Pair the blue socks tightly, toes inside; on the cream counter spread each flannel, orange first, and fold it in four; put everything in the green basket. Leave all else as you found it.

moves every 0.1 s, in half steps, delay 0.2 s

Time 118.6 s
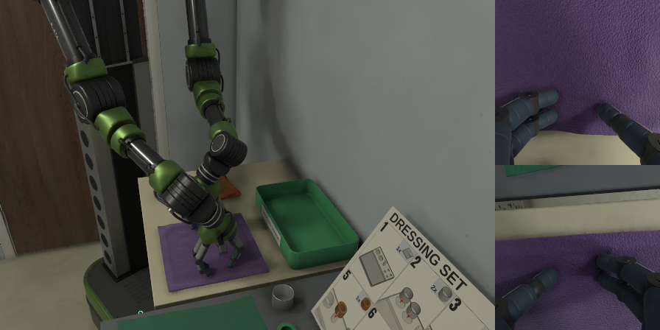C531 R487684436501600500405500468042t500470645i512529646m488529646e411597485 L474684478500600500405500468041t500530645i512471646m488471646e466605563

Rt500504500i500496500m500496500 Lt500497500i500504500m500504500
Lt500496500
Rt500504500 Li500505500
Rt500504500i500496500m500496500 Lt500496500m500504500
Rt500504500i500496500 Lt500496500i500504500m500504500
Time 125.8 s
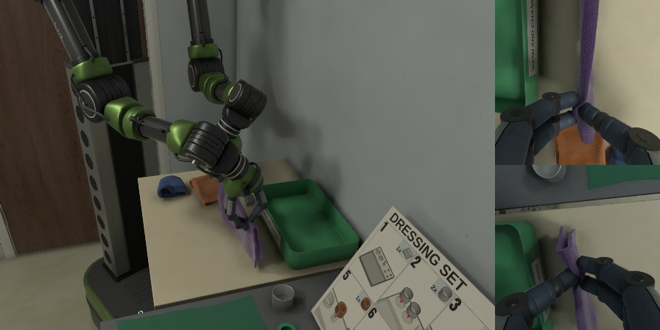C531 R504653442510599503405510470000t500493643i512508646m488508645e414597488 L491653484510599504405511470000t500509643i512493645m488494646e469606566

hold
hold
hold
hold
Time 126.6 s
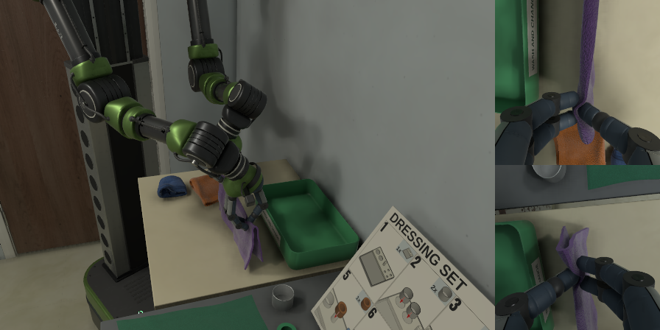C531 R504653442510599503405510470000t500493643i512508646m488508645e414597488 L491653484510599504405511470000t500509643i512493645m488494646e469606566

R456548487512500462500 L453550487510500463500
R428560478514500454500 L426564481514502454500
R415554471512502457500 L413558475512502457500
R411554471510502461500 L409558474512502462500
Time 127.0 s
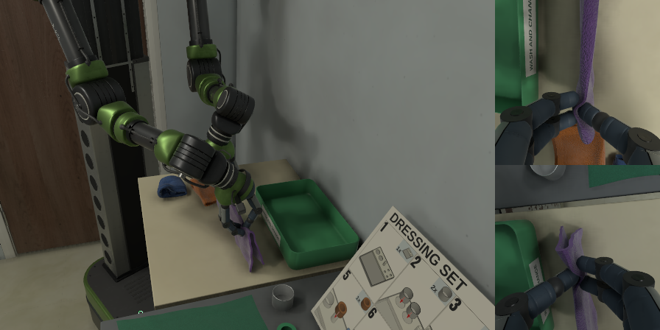C531 R499660440525596509408527471000t500493643i512508646m488508645e406601490 L486659482525596509408527471000t500508643i512493645m488493646e465606565

R417560472510502463500 L415560476509500465500
R426564476509500465500 L423566481509500465500
R434566479510500468500 L430568481508500467500
R440568481510500468500 L435572485509500470500
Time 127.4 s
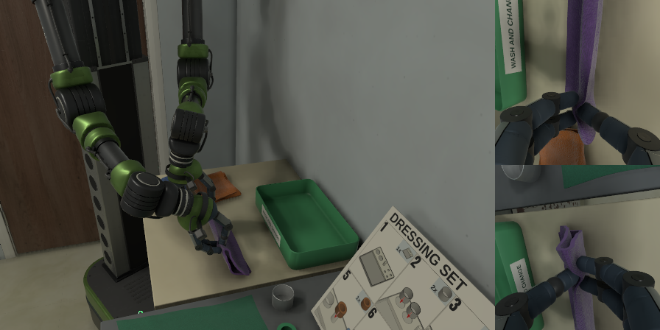C531 R485670436546588515416548474000t500493643i512507646m488508645e396604490 L472669477546587515417549473000t500508643i512493645m488493646e458604560

R446564483509500470500 L442568485509502472500
R463544487505502479500 L460548492505502482500
R480520494
L493508503499500497500
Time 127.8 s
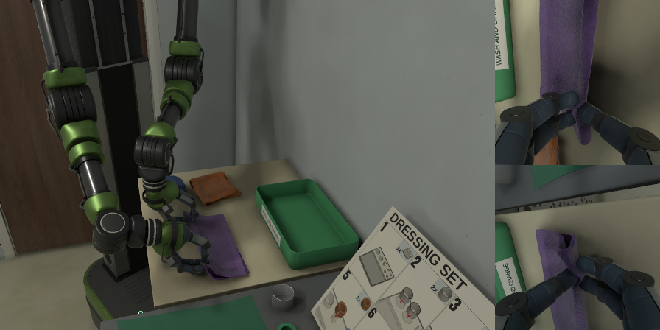C531 R476681433560578520426563477000t500493643i512507646m488508645e395601482 L463680474560577520426564477000t500508643i512493646m488493646e452600549

R501496503498500499500
hold
hold
hold
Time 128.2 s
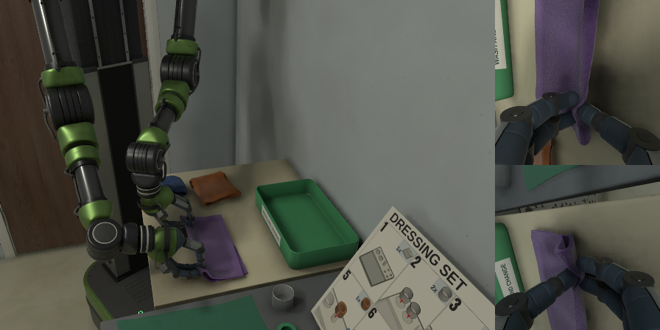C531 R475682433561577519427564477000t500493643i512507646m488508645e395601481 L463681474561576520427565477000t500508643i512493646m488493646e451599549

Ri500484492m500486493
Rt500511494i500490495m500491495 Lt500488494i500509495m500510494
Rt500499500i500501499m500502499 Lt500501500i500498499m500498499
Rt500489502i500510501m500509501 Lt500510503i500490501m500490501
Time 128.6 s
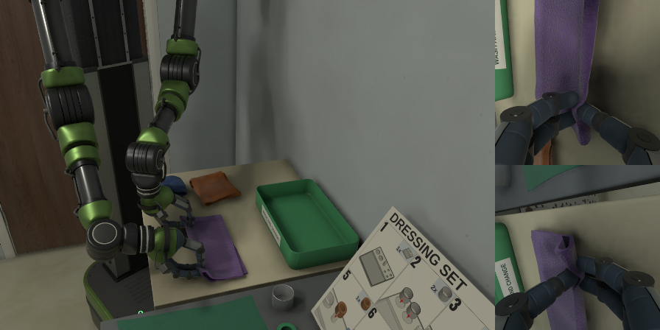C531 R475682432561577519427564477000t500493643i512507646m488508645e395601481 L462681474561576520427565477000t500508643i512493646m488493646e451599548

Rt500487503i500511501m500510501 Lt500512503i500490501m500489501
Rt500488503i500510501m500509502 Lt500512502i500490501m500490501
Rt500495502i500505501m500504501 Lt500506500i500496500m500495500
Rt500499500i500501500 Lt500501500i500499500m500499500
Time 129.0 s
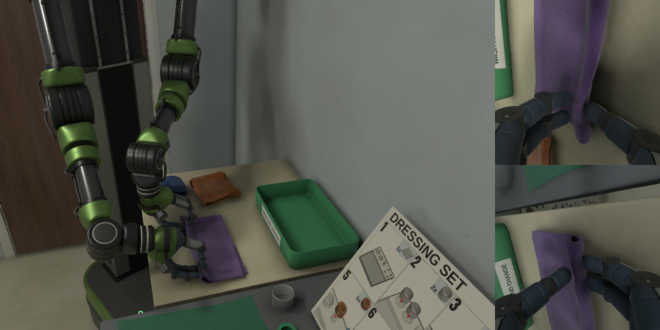C531 R475681432561577519427564477019t500481645i512517646m488518646e395601481 L462681474561576520427564477019t500518646i512483646m488483647e451599549

R501498503m500499500
hold
R496498502t500501500 L496498502
R479496498 L479496498
R461492490 L461492490499500502500
R450474488497500508500 L451474486497500508500
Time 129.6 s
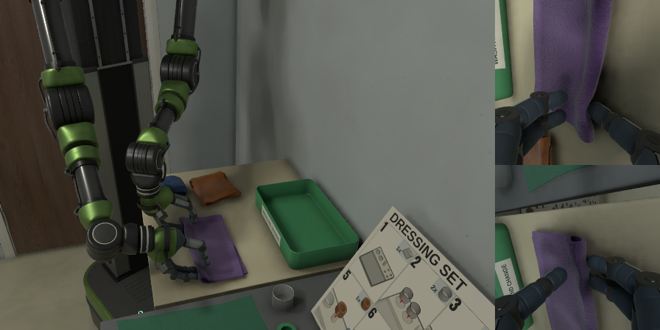C531 R475681432561577519427564477021t500481646i512519647m488518647e395601481 L462681474561576520427564477021t500519646i512482646m488482647e451599548

R453454487495500518500 L453454487493500517500
R464428492492498529500 L462430491491500528500
R475416498489500534500 L475418498489500534500
R486434500492500526500 L487434501492500526500
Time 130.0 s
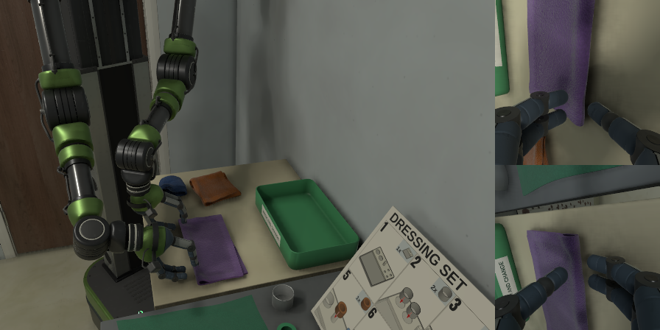C531 R467677429557580518423559476020t500481646i512519647m488518647e390604488 L454676471557580518423559476021t500519646i512482646m488482647e450600550

R494464501
L499490502499500504500
hold
hold
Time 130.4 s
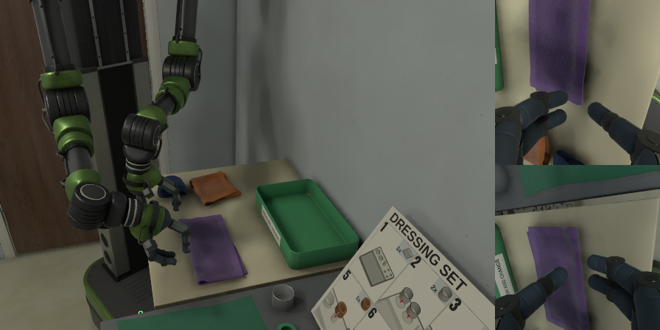C531 R464667429545588514416547474020t500481646i512519647m488518647e388606492 L451667471545588514416547473021t500519646i512482646m488482647e452602553

hold
hold
R501496506
R501496506
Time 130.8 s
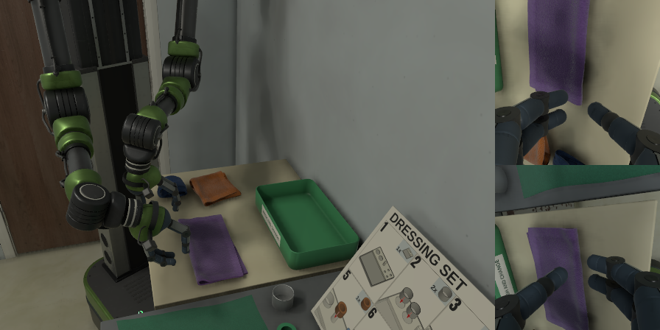C531 R464667429545588515416547474020t500481646i512519647m488518647e388606492 L451667471545588514416547473021t500519646i512482646m488482647e452601553

hold
R501498503
hold
hold
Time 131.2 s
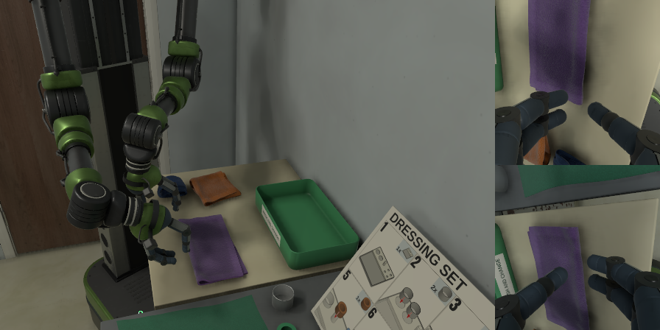C531 R464667429545588515416547474020t500481646i512519647m488518647e388606492 L451667471545588514416547473021t500519646i512482646m488482647e452601553

R507500512471478500500t500492500i500508500m500508500 L504496527498494503500t500508500i500492500m500492500
R511502520440454500500t500487500i500512500m500513500 L506494552494488505500t500513500i500487500m500487500
R515504527419436498500 L508494573493482507500
R516504530413430499500i500507500 L509492579492480509500
R514502529416428499500 L511492580492480509500m500497500
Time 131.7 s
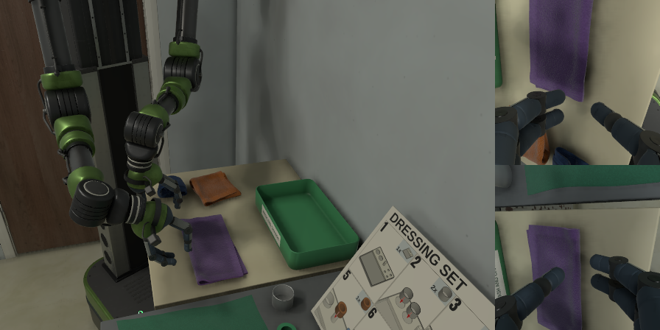C531 R465668430544590503422540452036t500473646i512526647m488526647e388607497 L451666475542589515416545469037t500528646i512474647m488474647e453605561

R511502530418426500500 L510494577492480509500
R512502528421424499500 L510494577493480507500
R512504528422422500500 L509494579494480508500
R511502530425420500500 L511492580494480508500
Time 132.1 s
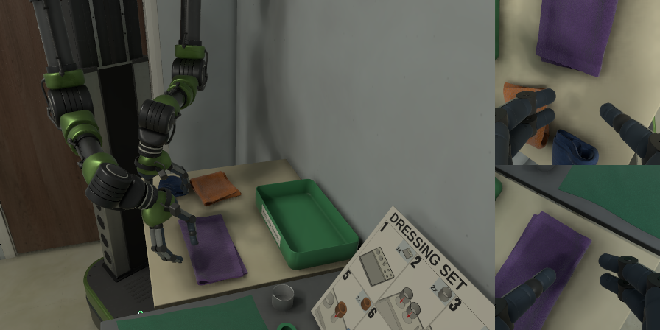C531 R468668434549584478453504412045t500468646i512531647m488531647e386609504 L453665489536592514418538457046t500532646i512469646m488469647e456609576

R510502528427418501500 L510492582492480509500
R511500530428416502500 L510492582492478509500
R510502528429414505500 L508494581492480509500
R511502530432414507500 L509494579493480507500
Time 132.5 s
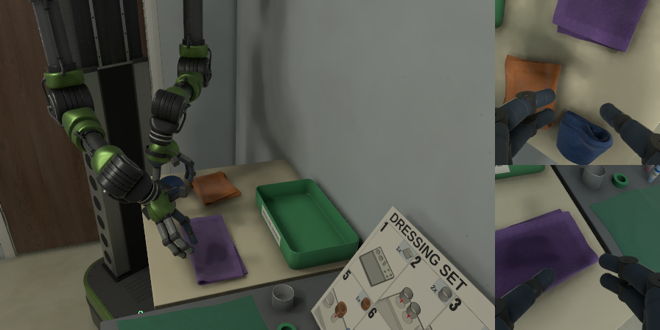C531 R470669439562572469498462408045t500468646i512531647m488531647e383610508 L455664502529595514422532446046t500532646i512469646m488469647e457610593

R511502527434412508500 L509494579493480507500
R512500525437410510500 L509494579493480507500
R510500524438408513500 L509494576493480510500
R512500525441408515500 L509494576492480509500
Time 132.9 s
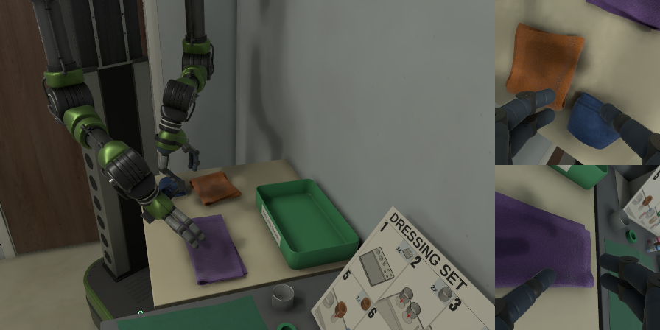C531 R472669443574563477541430441045t500468646i512531647m488531647e382610511 L456663516522597513428525435046t500532646i512469646m488469647e457609609

R512500525443408517500 L509492576493480507500
R512500525446408519500 L509492576493480507500
R511500522447406522500 L508492573493482507500
R511502522447406524500 L506494572493482507500
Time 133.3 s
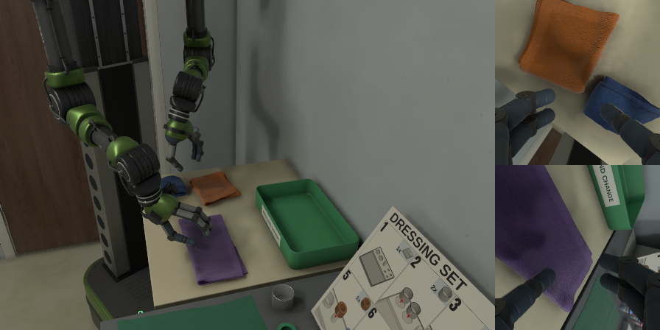C531 R475669448576565497565424499045t500468646i512531647m488531647e384610510 L457662529516598510436518426046t500532646i512469646m488469647e455605625

R514502522449406526500 L508496571493482507500
R513504523451406529500 L508496571494482508500
R514502522453406531500 L508494571494482508500
R513502523453406533500 L506494569493484507500
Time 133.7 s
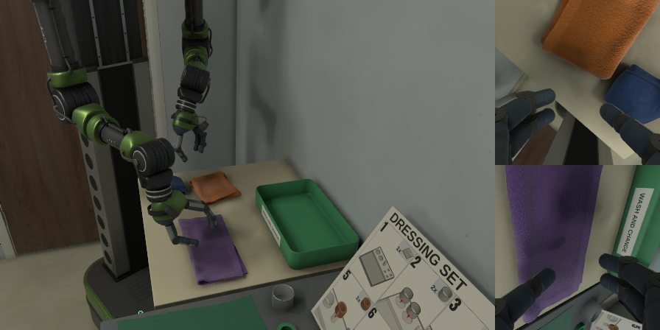C531 R477670452562577515559442557045t500468646i512531647m488531647e387609509 L459661541510599507444512418046t500532646i512469646m488469647e450598638

R511504522455406534500 L507494568493484507500
R511506522455406537500 L507494568494482505500
R511506522456408540500 L505494567495482507500
R510506524457412541500 L505494564494484505500
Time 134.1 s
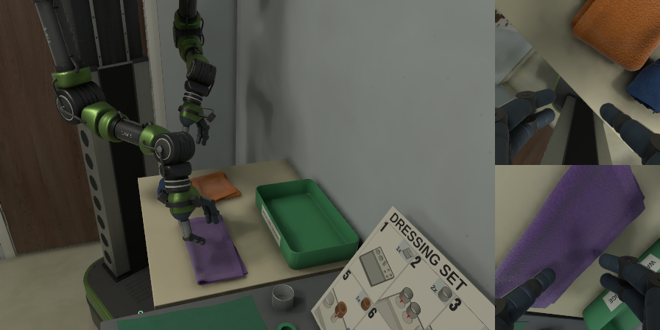C531 R479671456534592519523472593045t500468646i512531647m488531647e392609508 L460660553505600504452506413046t500532646i512469646m488469647e437590648

R509506523459416539500 L505496559494486505500
R506504516471438529500 L502496543495490504500
L500498522498494503500
R501500503495490504500
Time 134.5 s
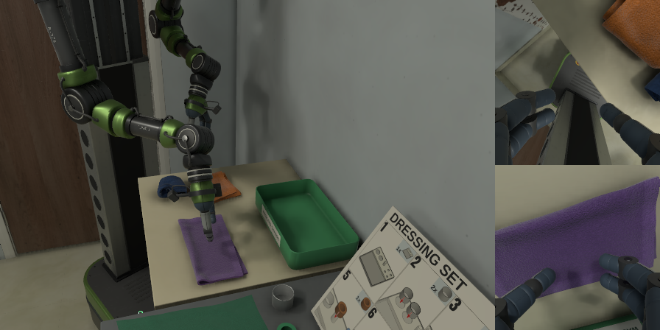C531 R480673459504600504475497597045t500468646i512531647m488531647e395608510 L462660564501600501460501408046t500532646i512469646m488469647e412582643

R500500500
hold
hold
hold
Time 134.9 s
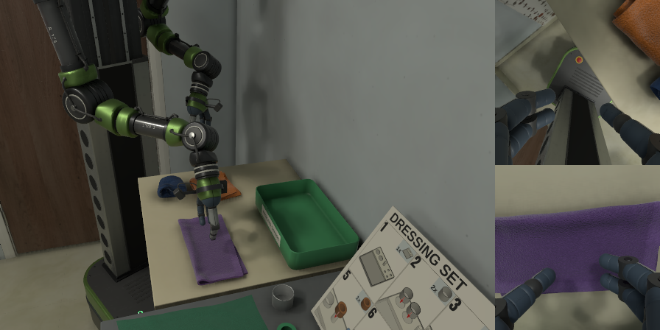C531 R480673460500600500466500594045t500468646i512531647m488531647e395608510 L461659565500600500462500408046t500532646i512469646m488469647e409582640

hold
R495500497 L497500498
hold
hold
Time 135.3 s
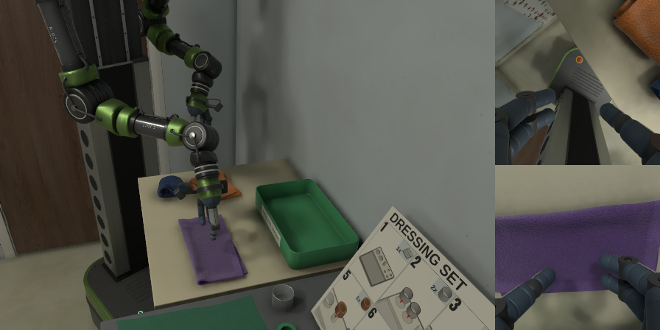C531 R480673460500600500466500594045t500468646i512531647m488531647e395608510 L461659566500600500462500408046t500532646i512469646m488469647e409582641

hold
R501530496
R504558491
R502568489
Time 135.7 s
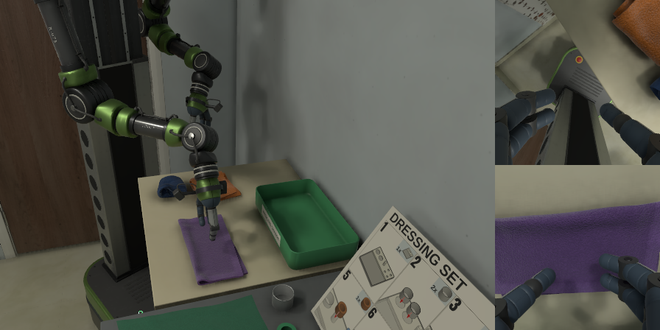C531 R480673459500600500466500594045t500468646i512531647m488531647e395608510 L461659565500600500462500408046t500532646i512469646m488469647e410582641

R502556494
R501532498
hold
Rt500499500
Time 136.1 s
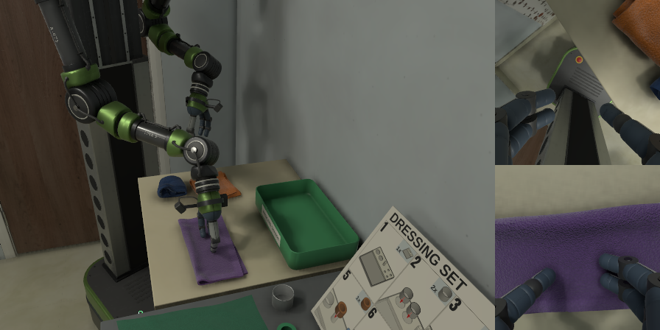C531 R480683458500600500466500594045t500469645i512531647m488531647e398607508 L461659565500600500462500408046t500532646i512469646m488469647e410582641

Rt500499500
hold
hold
hold
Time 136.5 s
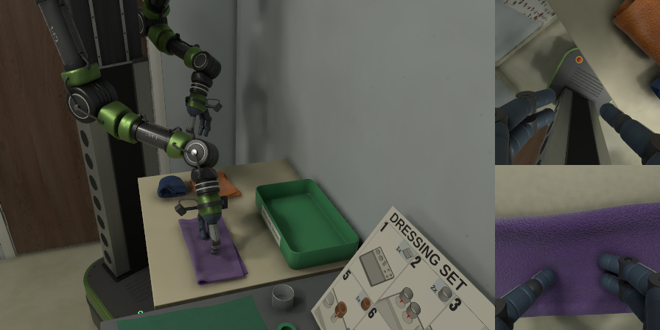C531 R481683458500600500466500594045t500468645i512530646m488531646e398607508 L461659565500600500462500408046t500532646i512469646m488469647e410582641

Rt500503500i500497500m500496500
Rt500504500i500496500
Rm500495500
Rt500504500i500496500
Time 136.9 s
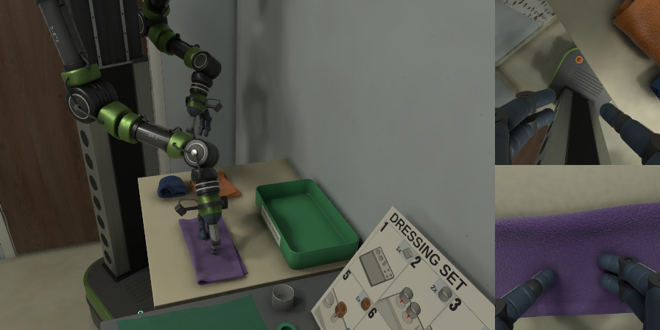C531 R481683458500600500466500594043t500470645i512529646m488530646e398607508 L461659565500600500462500408046t500532646i512469646m488469647e410582641

Rt500504500i500496500m500496500
Rt500504500m500496500
Rt500504500i500496500
Rt500504501i500496501m500496501
Rt500504501
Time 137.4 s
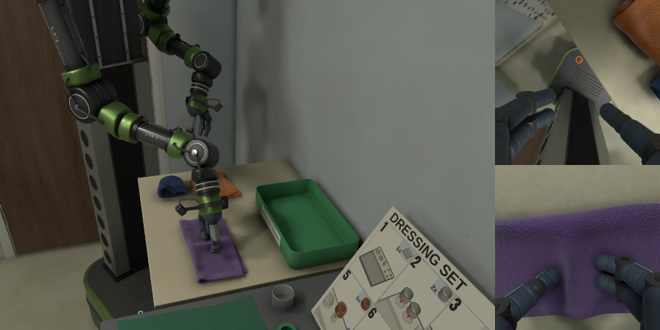C531 R481683458500600500466500594035t500474645i512526646m488526646e398607508 L461659565500600500462500408046t500532646i512469646m488469647e410582641

Rt500505500i500496500m500496500
Rt500506500i500495500m500495500
Rt500506500m500495500
Rt500505500i500496501
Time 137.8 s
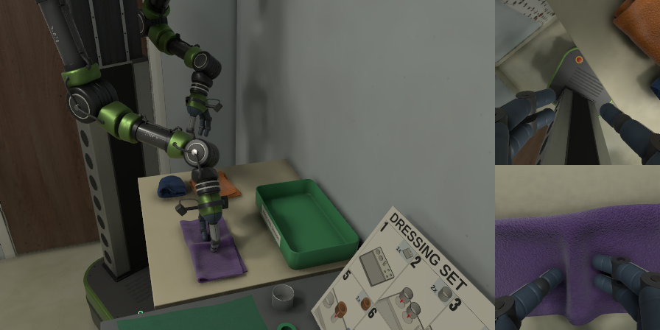C531 R481683458500600500466500594028t500477646i512523646m488523646e398607508 L461659565500600500462500408046t500532646i512469646m488469647e410582641

Rt500505500i500496501m500496501
Rt500506500i500496501m500496501
Ri500495500m500496500
Rt500506500i500494500m500495500
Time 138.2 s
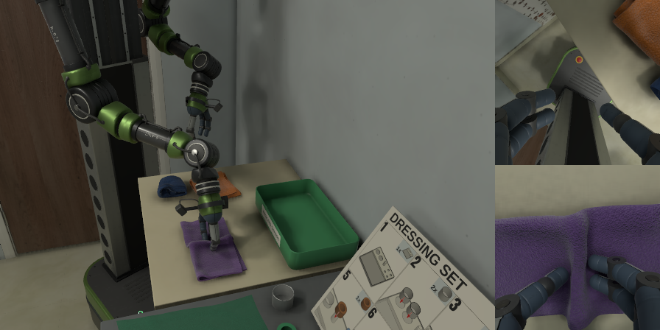C531 R481683458500600500466501594019t500483646i512519647m488519647e398607508 L461659565500600500462500408046t500532646i512469646m488469647e410582641

R494512501t500506500i500494500m500495500
Rt500501500i500494500m500495500
Ri500499500m500495500
Rt500500499m500494500
